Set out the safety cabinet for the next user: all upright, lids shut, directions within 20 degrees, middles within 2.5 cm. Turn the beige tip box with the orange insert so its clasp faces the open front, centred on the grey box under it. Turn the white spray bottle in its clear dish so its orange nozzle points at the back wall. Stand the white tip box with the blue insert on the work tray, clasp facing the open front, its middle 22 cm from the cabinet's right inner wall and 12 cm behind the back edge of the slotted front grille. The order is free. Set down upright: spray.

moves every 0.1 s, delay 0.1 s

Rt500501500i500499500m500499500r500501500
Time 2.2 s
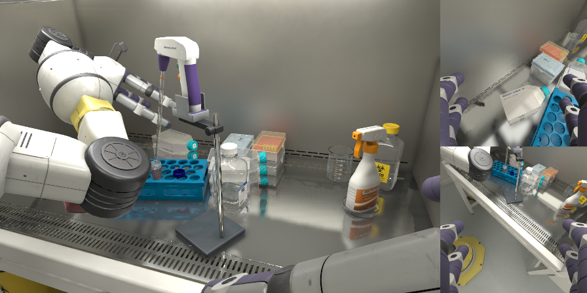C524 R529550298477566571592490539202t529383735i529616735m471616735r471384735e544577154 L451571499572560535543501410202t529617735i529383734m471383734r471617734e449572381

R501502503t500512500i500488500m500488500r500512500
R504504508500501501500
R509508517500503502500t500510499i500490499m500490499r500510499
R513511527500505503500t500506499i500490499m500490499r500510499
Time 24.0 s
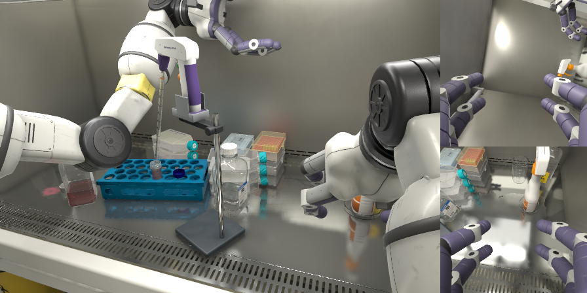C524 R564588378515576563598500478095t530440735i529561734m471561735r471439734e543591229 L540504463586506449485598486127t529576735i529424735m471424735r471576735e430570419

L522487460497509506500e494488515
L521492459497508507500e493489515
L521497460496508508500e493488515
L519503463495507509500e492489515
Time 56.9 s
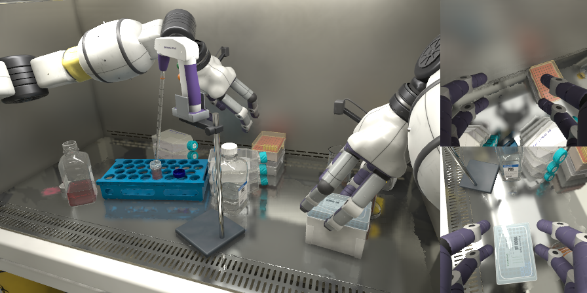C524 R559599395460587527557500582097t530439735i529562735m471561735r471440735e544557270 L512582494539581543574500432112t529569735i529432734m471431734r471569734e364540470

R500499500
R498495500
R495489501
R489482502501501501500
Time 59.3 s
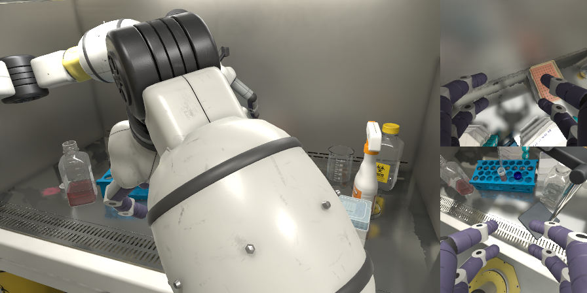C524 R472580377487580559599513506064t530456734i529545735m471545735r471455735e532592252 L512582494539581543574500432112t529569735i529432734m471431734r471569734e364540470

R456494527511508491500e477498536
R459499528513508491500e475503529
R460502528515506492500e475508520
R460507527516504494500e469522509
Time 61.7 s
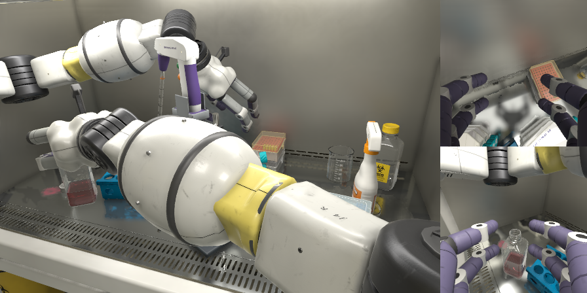C524 R407572434440527575578500563063t530456734i529545735m471545735r471455735e537549283 L512582494539581543574500432112t529569735i529432734m471431734r471569734e364540470

hold
R498500503i500498499m500498499r500502499
R496502506t500503500i500494499m500494499r500506499
R492504511i500497500m500497500r500503500
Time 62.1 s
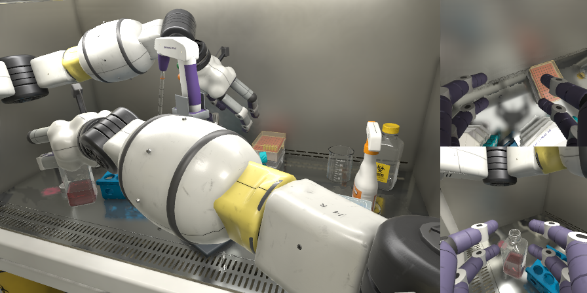C524 R407572435439527575578500563062t530456734i529544734m471544734r471456734e537549283 L512582494539581543574500432112t529569735i529432734m471431734r471569734e364540470

R489506514t500503499i500496499m500496499r500504499
R486507518t499500500i500501500m500501500r500499500
R486507519
R485507518500500500500t500499501i500502501
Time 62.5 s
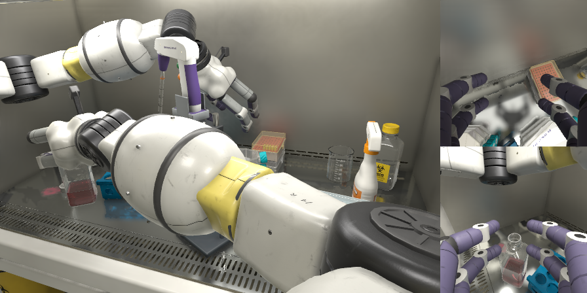C524 R402575442439527575577500563056t529459734i529541734m471541734r471459734e532549289 L512582494539581543574500432112t529569735i529432734m471431734r471569734e364540470

R487506516m500501501r500499501
R491504512
R494503507
R498502503
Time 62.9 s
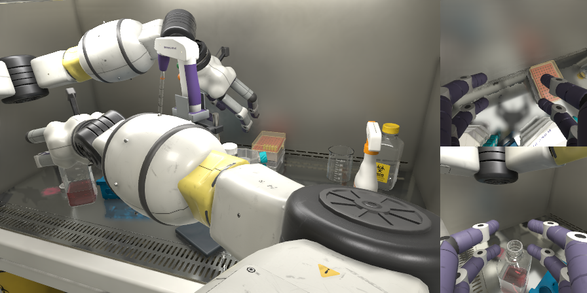C524 R397577448439527574577500564059t530458735i529542735m471542735r471458735e525548295 L512582494539581543574500432112t529569735i529432734m471431734r471569734e364540470

hold
hold
Rt500506500i500494500m500494500r500506500
Rt500512500i500488500m500488500r500513500
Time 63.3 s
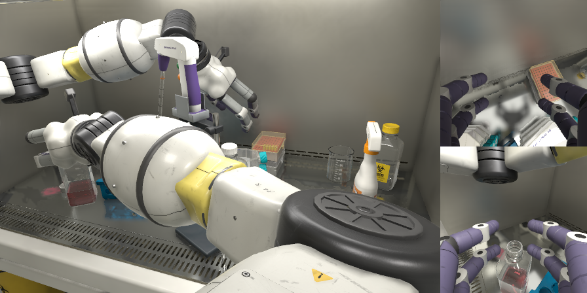C524 R397577448439527575577500563058t530458735i529542735m471542735r471458735e524550295 L512582494539581543574500432112t529569735i529432734m471431734r471569734e364540470

Rt500512500i500488500m500487500r500513500
Rt500511500i500488500m500488500r500512500
Rt500503499i500495499m500495499r500505499
Rt500505498i500493497m500492497r500507497
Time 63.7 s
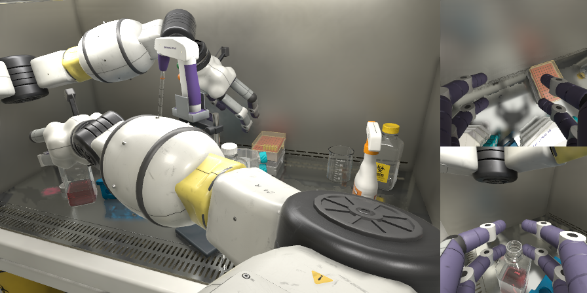C524 R397577448439527575578500563028t530473735i529527735m471528735r471473735e524550295 L512582494539581543574500432112t529569735i529432734m471431734r471569734e364540470

Rt500506497i500490496m500488495r500511495
Rt500506498r500511496
Rm500489496
hold
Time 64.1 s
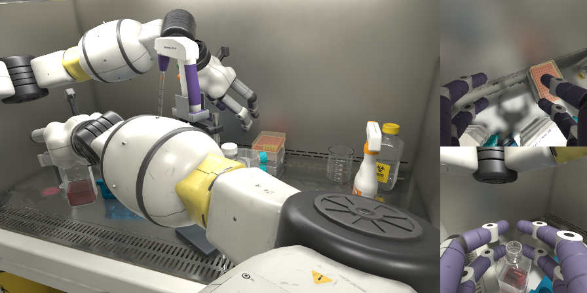C524 R397577448439527575578500563013t530479732i529518731m471527734r471474734e524550295 L512582494539581543574500432112t529569735i529432734m471431734r471569734e364540470

hold
R500498500
R500497499
R500495497500501500500
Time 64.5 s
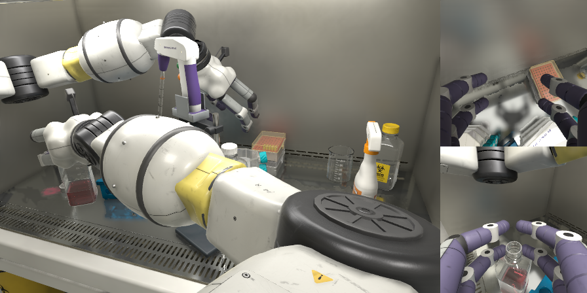C524 R397577448439527575578500563012t530480732i529517731m471526733r471474733e524550295 L512582494539581543574500432112t529569735i529432734m471431734r471569734e364540470

R500494495500503500500
R501496490500505500500
R502498487500507500500
R503499485500508500500
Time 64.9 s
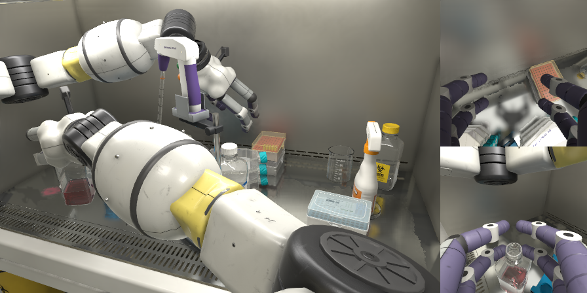C524 R397576445443528577581500559012t530480732i529517731m471525733r471475733e523558293 L512582494540581543574500432112t529569735i529432734m471431734r471569734e364540470

R502500484500508501500t500503499i500497499m500489497r500511497e489544483
R502501485501508501500t500504500e488538485
R502502488501507500500i500496500e488532487
R501504493t500493504i500510505m500510505r500488505e490523491
